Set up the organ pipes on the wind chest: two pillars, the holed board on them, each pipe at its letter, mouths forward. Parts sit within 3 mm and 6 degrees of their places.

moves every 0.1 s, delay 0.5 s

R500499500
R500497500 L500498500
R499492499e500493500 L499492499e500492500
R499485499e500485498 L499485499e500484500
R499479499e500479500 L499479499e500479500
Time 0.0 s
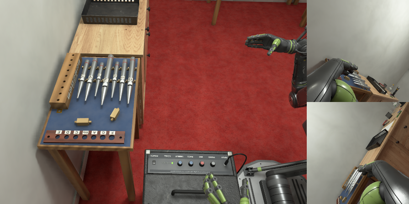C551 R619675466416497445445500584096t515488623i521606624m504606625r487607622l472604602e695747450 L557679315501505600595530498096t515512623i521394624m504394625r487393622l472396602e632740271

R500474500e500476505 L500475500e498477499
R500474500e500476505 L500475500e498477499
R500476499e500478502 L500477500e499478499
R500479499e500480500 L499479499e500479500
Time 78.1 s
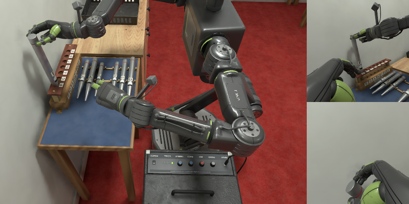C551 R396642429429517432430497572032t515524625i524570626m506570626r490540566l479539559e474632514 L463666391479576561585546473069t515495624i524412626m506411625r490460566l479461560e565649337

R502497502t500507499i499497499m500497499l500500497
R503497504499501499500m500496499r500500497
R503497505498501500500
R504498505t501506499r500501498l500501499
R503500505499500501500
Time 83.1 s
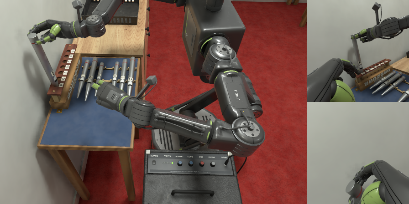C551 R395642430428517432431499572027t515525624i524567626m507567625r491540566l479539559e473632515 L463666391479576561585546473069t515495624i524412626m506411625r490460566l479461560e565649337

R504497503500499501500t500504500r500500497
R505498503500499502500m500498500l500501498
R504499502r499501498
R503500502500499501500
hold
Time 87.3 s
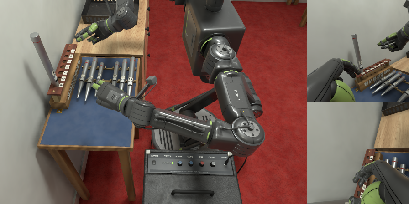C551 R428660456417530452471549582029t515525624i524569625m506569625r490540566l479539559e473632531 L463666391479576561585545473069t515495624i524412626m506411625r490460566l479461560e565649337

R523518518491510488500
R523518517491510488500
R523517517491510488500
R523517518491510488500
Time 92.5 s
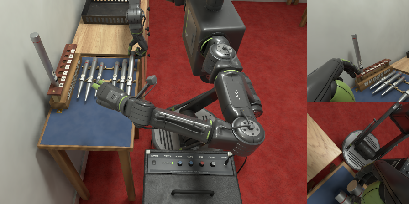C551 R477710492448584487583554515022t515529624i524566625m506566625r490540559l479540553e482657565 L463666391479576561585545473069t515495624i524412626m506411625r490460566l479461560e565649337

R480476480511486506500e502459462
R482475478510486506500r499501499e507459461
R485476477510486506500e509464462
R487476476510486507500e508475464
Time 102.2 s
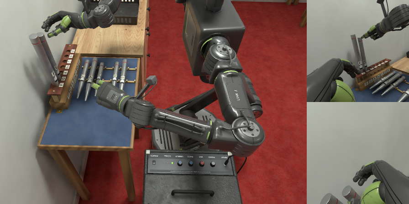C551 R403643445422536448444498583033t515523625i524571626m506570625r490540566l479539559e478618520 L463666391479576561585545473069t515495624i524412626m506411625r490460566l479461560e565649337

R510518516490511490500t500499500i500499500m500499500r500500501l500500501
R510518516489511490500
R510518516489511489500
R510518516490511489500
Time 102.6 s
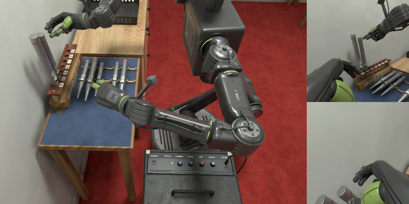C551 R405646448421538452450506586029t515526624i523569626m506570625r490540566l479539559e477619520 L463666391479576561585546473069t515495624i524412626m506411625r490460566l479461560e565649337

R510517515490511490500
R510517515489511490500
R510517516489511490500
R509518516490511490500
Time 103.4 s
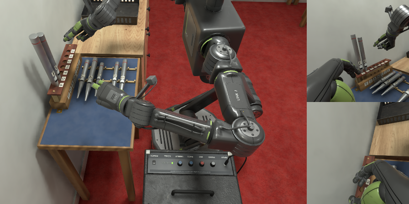C551 R413663461420549465488545589028t515526624i523568626m506568625r490540567l479539560e474626526 L463666391479576561585546473069t515495624i524412626m506411625r490460566l479461560e565649337

R509517516489510490500
R509517516490511490500
R510518516490511490500
R510518516489511490500
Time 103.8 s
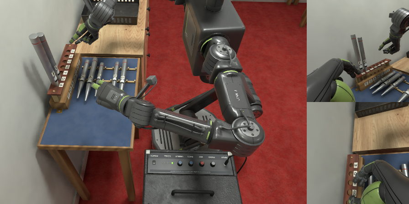C551 R417672468423556470511558581028t515526624i523568626m506568625r490540567l479539560e473632531 L463666391479576561585546473069t515495624i524412626m506411625r490460566l479461560e565649337

R509517516489511490500
R509517516490511489500
R509518517490511489500
R509517517489511490500
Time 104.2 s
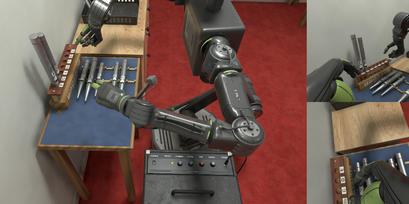C551 R421680475427563473532566567028t515526624i523568626m506568625r490540567l479539560e473637538 L463666391479576561585546473069t515495624i524412626m506411625r490460566l479461560e565649337

R509517516489510490500
R509518516490510490500
R509518517490511490500
R509517517489511490500
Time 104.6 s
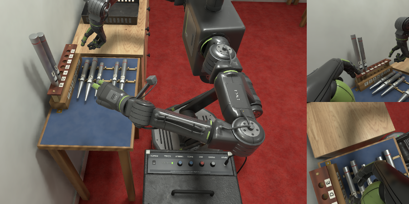C551 R425688481433570474553569549028t515526624i523568626m506568625r490540567l479539560e474644545 L463666391479576561585546473069t515495624i524412626m506411625r490460566l479461560e565649337

R509518517489511490500
R508519516490510491500
R504523513492508493500
R500527509495505495500e506511508
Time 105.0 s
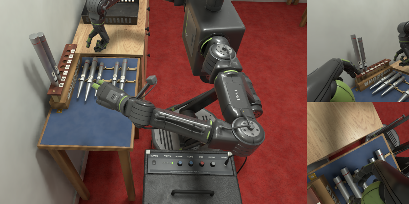C551 R429697488440575473570566528028t515526624i523568626m506568625r490540567l479539560e476651554 L463666391479576561585546473069t515495624i524412626m506411625r490460566l479461560e565649337

R497527505497503497500
R496521502
R498512501
hold
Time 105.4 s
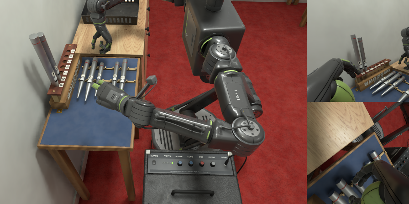C551 R433706495447579470582557506028t515526624i523568626m506568625r490540567l479539560e481657563 L463666391479576561585546473069t515495624i524412626m506411625r490460566l479461560e565649337

R501499501
hold
R500500501
R498504499501500500500
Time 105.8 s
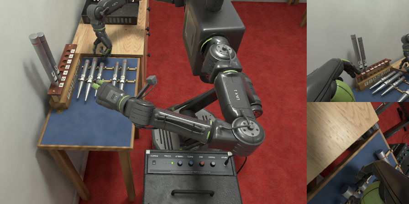C551 R431717496449580469584554500028t515526624i523568626m506568625r490540567l479539560e483663565 L463666391479576561585545473069t515495624i524412626m506411625r490460566l479461560e565650337

R495509496
R494511496
R494511497
R495509497500499501500
R495507497
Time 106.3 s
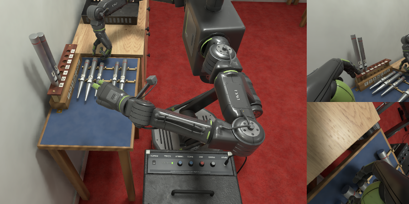C551 R431718496448580470584554501028t515526624i523568626m506568625r490540567l479539560e482663564 L463666391479576561585546473069t515495624i524412626m506411625r490460566l479461560e565650337

R498504499
hold
hold
Ri501502500
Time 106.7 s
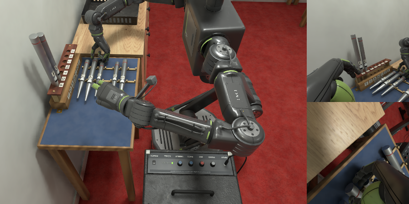C551 R428722494449580470584554501028t515526624i523568626m506568625r490540567l479539560e481665561 L463666391479576561585545473069t515495624i524412626m506411625r490460566l479461560e565650337

Rt500504500i501496500m500495500
hold
Rt500505500i500496500m500495500
Rt500502500i499499500m500499500
Rt501510498i499496499m500497499r500500498l500500499
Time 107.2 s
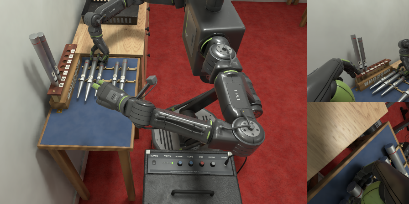C551 R427724493448580470584555502027t515525624i523567625m506568625r490540567l479539560e480666560 L463666391479576561585546473069t515495624i524412626m506411625r490460566l479461560e565650337

Rt502518495i499493498m500493497r500500497l501500497
R500498500501500500500t502523493i499490497m500491496
R500490498505501500500r500500497l501500497
R501480496510501500500t502522493i498488497m499489496r500500497l501500497
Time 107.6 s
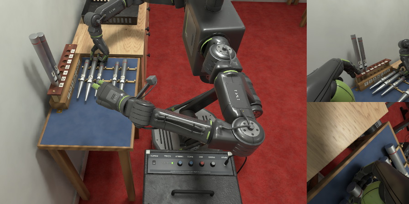C551 R427724493448580470584555502024t515526625i524564626m506565626r490540567l479539560e480666560 L463666391479576561585545473069t515495624i524412626m506411625r490460566l479461560e565650337

R501471493514500500500r500500497
R500466492517500500500r500500497l500500498
R497465490517498502500i498489496r500500497l500500498
R493467489516495504500
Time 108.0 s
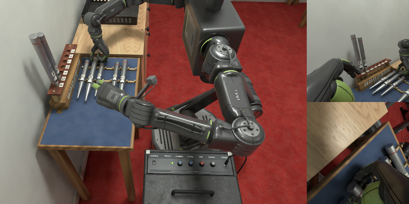C551 R427723493448581471584554503021t515528624i524564626m507564625r490540564l479539557e480666559 L463666391479576561585545473069t515495624i524412626m506411625r490460566l479461560e565650337

R490470489514492506500r500501497l500501498
R488472488513490508500
R488473487512489509500
R489473486512488509500
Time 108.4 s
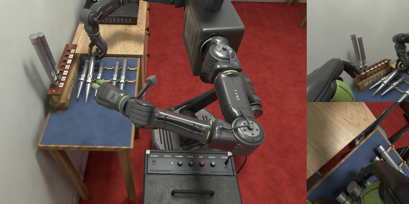C551 R427711491448585490583553515021t515528624i524564626m506564626r490540560l479539554e475658550 L463666391479576561585545473069t515495624i524412626m506411625r490460566l479461560e565650337

R490474484512488509500r499501499l500501499
R491476483511488509500
R492477482510488509500
R493478482510488509500r500502499l500501500
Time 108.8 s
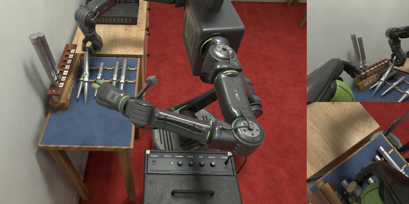C551 R421698486440580500575556537021t515528624i523564625m506564625r490541557l479540552e472648537 L463666391479576561585545473069t515495624i524412626m506411625r490460566l479461560e565650337

R495479481510487509500
R498480480510487510500
R501481480509488511500
R503483481509488511500
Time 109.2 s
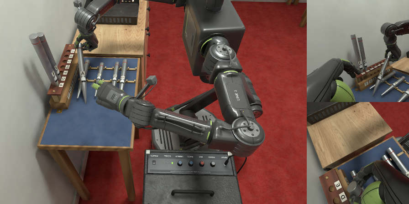C551 R416687478430571502558556559021t515528624i523564625m506564625r490541556l478541551e471640526 L463666391479576561585546473069t515495624i524412626m506411625r490460566l479461560e565650337

R505484481508488511500
R507485481508487511500
R508486480508487511500
R508486481508488510500
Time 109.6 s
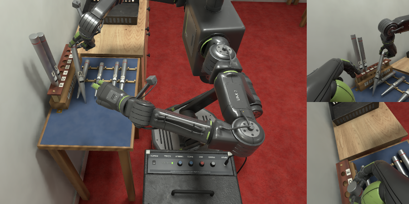C551 R413677468419559496534552578021t515528624i523564625m506564625r490543556l478542551e473633516 L463666391479576561585546473069t515495624i524412626m506411625r490460566l479461560e565650337

R508485481509487510500e502498491
R508482482509487509500e500504495
R507477483509486508500e499505497
R506472483509486508500e500501499
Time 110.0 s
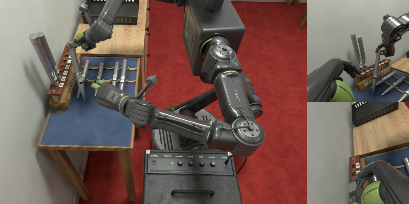C551 R415671460413548488513546588021t515528624i523564625m506564625r490543556l478542551e474630513 L463666391479576561585546473069t515495624i524412626m506411625r490460566l479461560e565650337

R506468484509486508500e502493500
R506465485509486508500e505483501
R504463488509486508500e508474504
R501463493509486507500e509473509
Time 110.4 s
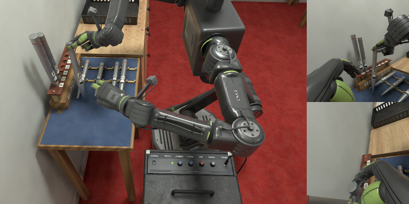C551 R418664450410538476489533594021t514528624i523564625m506564626r490543556l478542551e475629510 L463666391479576561585545473069t515495624i524412626m506411625r490460566l479461560e565649337

R493462508508487506500
R485462523508488505500
R477467532506490504500
R472477531504493502500
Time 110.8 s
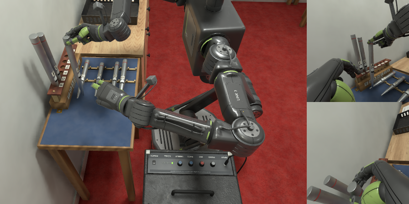C551 R420648441414531460463515592021t514528624i523564625m506564625r490543556l478542551e477622511 L463666391479576561585546473069t515495624i524412626m506411625r490460566l479461560e565649337

R469490520502496502500
R468501507
R474505500499500501500
R484503499
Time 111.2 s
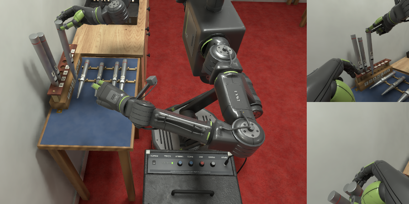C551 R416634446419531450448502585021t515528624i523564625m506564625r490543556l478542551e479615520 L463666391479576561585546473069t515495624i524412626m506411625r490460566l479461560e565650337

R493501500
hold
hold
hold
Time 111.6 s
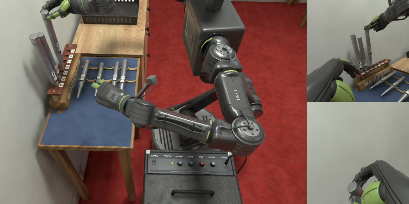C551 R402632453421531447443499582021t515528624i523564625m506564625r490543556l478542551e479616529 L463666391479576561585545473069t515495624i524412626m506411625r490460566l479461560e565650337

R501501500500502499500
R500504499501504498500
R501507499
R501509501
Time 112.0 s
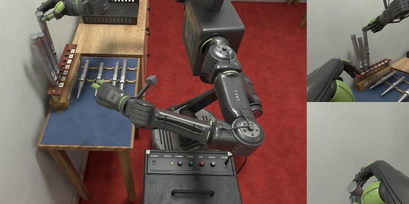C551 R398632452421530446444499583021t515528624i523564625m506564625r490543556l478542551e478618527 L463666391479576561585546473069t515495624i524412626m506411625r490460566l479461560e565650337

R501506502
hold
hold
hold
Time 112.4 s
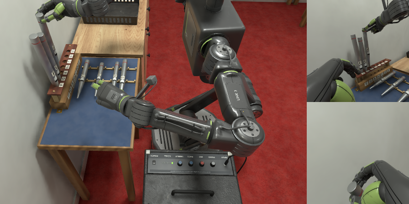C551 R398634451420532450446499584021t515528624i523564625m506564625r490543556l478542551e478618525 L463666391479576561585546473069t515495624i524412626m506411625r490460566l479461560e565650337

R502510501
R502522501501501499500
R500527502
R500525501
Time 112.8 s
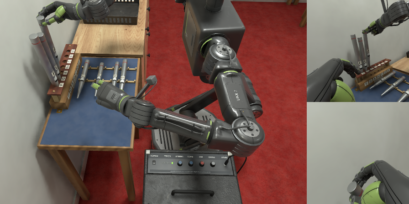C551 R398636452420532450447499585021t515528624i523564625m506564625r490543556l478542551e477619525 L463666391479576561585545473069t515495624i524412626m506411625r490460566l479461560e565650337

R501519501
R502511500
R501505500
R501500501
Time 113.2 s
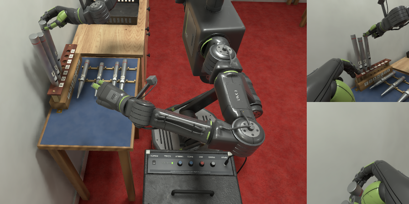C551 R398643452420533451447499585021t515528624i523564625m506564625r490543556l478542551e476621525 L463666391479576561585546473069t515495624i524412626m506411625r490460566l479461560e565650337

hold
hold
R500500501501500500500t503519494i499491497
R499502500501499499500t502515495i500493498m500492496
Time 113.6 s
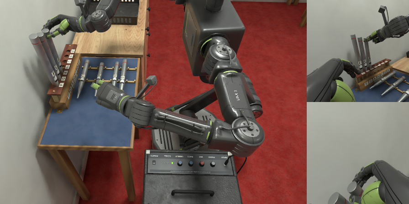C551 R398651451420533450447499585021t515528624i523564625m506564625r490543556l478542551e475625524 L463666391479576561585545473069t515495624i524412626m506411625r490460566l479461560e565650337

R499502499501499499500t502512497i500494499m500493497
R499501500t502510498i500495499m500494498
R500501500t501509498i500496499m499495498
R501501501t501508498i499497499m499496498
Rr500500501
Rt501507499m500497499r500499502l501499501
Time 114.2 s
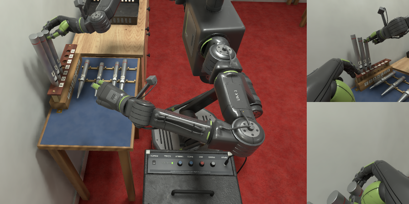C551 R398652451420535450446498584021t515528624i524564625m506564625r490543556l478542551e475626524 L463666391479576561585546473069t515495624i524412626m506411625r490460566l479461560e565650337

Rl501499502
Ri500497499r500499502
Rt501505499i500498499m500498499
Rt500502500i500499500m500499500r500500499l500500499
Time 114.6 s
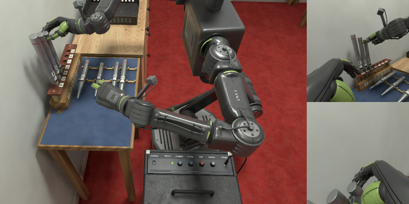C551 R397653450420535450446498584022t515527624i524564626m506564625r490543556l478542551e474626523 L463666391479576561585546473069t515495624i524412626m506411625r490460566l479461560e565650337

Rt500499500i500501500m500501500
Rt500497500i500503500m500503500
Rt500496500i500504500m500505500
Rm500504500
Rt500499500i500503500r500499504l500499503
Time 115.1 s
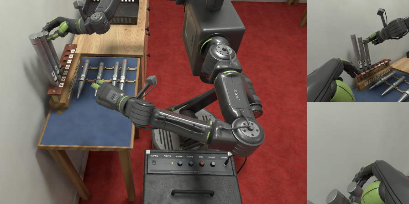C551 R397653450420535450446498584023t515527625i524564625m506565625r490542558l479541553e474626523 L463666391479576561585546473069t515495624i524412626m506411625r490460566l479461560e565650337

hold
hold
R503498502r500500502l501498503
R505496504r500500502l501498503
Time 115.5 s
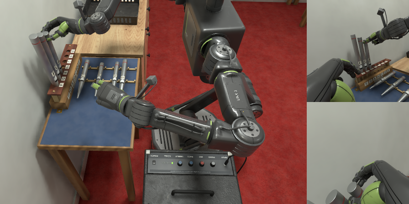C551 R397653450420535450446498584030t515523625i524568626m506569625r490542557l478541552e474626523 L463666391479576561585546473069t515495624i524412626m506411625r490460566l479461560e565650337

R509494507
R512492509r500500502l500500502
R513490509r500500502
R512491509r500500502
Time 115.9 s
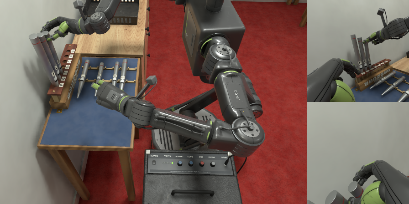C551 R397653451420535450446498584032t515523625i524570625m506570625r490541561l478540555e474626523 L463666391479576561585546473069t515495624i524412626m506411625r490460566l479461560e565650337

Rr500500502l500501501
R503498502
R501499501
hold
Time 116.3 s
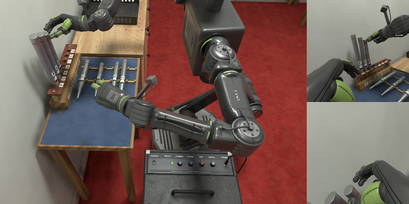C551 R401650453420535450446498584032t515523625i524570625m506570625r490541563l479538558e475624526 L463666391479576561585546473069t515495624i524412626m506411625r490460566l479461560e565650337

R502499502500501499500t500503499i500499500m500499500
R507503503498503497500t500507498i499497499m500498499r500500499l501500499
R512508503494506495500t500502500i500499500m500499500r500499500l501500500
R517513504492508492500t500504500i500498500m500498500r500500499l500500499
R521515505491510490500t500502500i500499500m500499500r500500498l500500498
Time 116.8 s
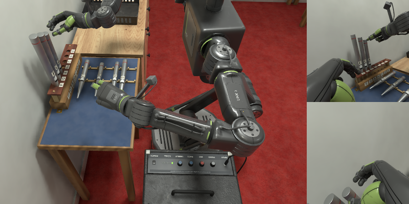C551 R403649455420535450446498584032t515523625i524570625m506570625r490541566l478539559e476623529 L463666391479576561585546473069t515495624i524412626m506411625r490460566l479461560e565650337

R523516505490511490500t500499500i500499500r500500501l500500501
R522517505489511490500t500497500
R522517506489511490500
R522516506490511490500
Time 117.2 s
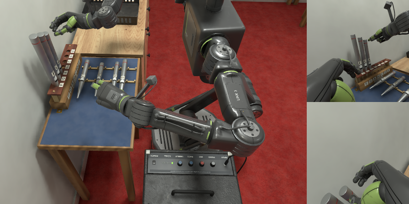C551 R407651456419537454452506588027t515527624i524568625m506569625r490540565l479539559e475624528 L463666391479576561585546473069t515495624i524412626m506411625r490460566l479461560e565650337

R522515505490511489500e498506497
R521516505489511489500e499502498
R521516506489511490500e500499499
R522516506490510490500e501497501
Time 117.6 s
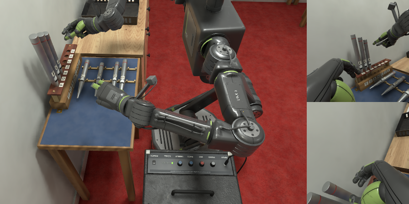C551 R415658457418542460467524591025t515527624i524567625m506567625r490540566l479539559e474626527 L463666391479576561585546473069t515495624i524412626m506411625r490460566l479461560e565650337

R522515506490510490500e501497501
R521515505490511490500e501496502
R521516505489511489500e501497503
R521516506489511489500e499504506
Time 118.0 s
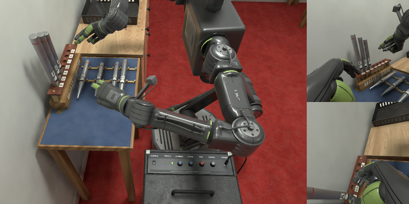C551 R424666460419549466488542590027t515526624i524567625m506567625r490540566l479539560e473629526 L463666391479576561585546473069t515495624i524412626m506411625r490460566l479461560e565649337

R521516506490511489500e498509508
R521516506490510490500e497513509
R521516506489510490500
R521516506489511489500
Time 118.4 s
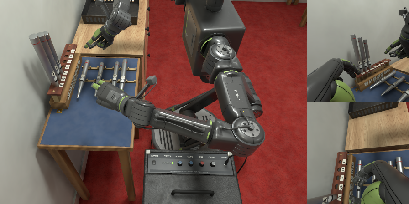C551 R434673462422555471509556583027t515526624i524567625m506567625r490540566l479539560e474628527 L463666391479576561585546473069t515495624i524412626m506411625r490460566l479461560e565649337

R521516506490511489500
R521516507490511490500
R521516506489511490500
R521516506489511490500
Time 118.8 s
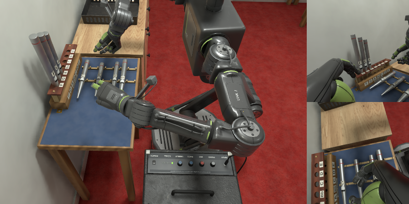C551 R443681464427563474532565569027t515526624i524567625m506567625r490540566l479539560e473631531 L463666391479576561585545473069t515495624i524412626m506411625r490460566l479461560e565649337

R520516507490510490500
R520516507490510490500
R521516506489511490500
R521516507489511489500e506524521
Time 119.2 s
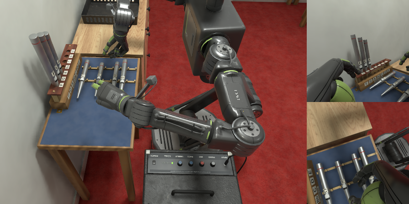C551 R452689467433570476552568551027t515526624i524567625m506567625r490540566l479539560e472638537 L463666391479576561585546473069t515495624i524412626m506411625r490460566l479461560e565649337

R520516507490510489500e507526520 Le500501500
R519518507490510491500
R514523505492508493500
R506525504495505495500
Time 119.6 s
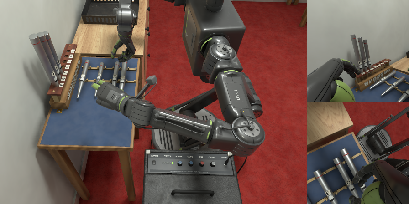C551 R463698469441576474571564528027t515526624i524567625m506567625r490540566l479539560e474648547 L463666391479576561585546473069t515495624i524412626m506411625r490460566l479461560e565649337

R500527503498503497500
R497522502499501499500
R497512501
hold
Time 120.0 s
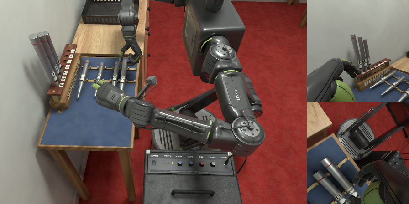C551 R471705471448580471582556508027t515526624i524567625m506567625r490540566l479539560e476656554 L463667391479576561585545473069t515495624i524412626m506411625r490460566l479461560e565650337

R501499501
hold
R500500501
R497505499
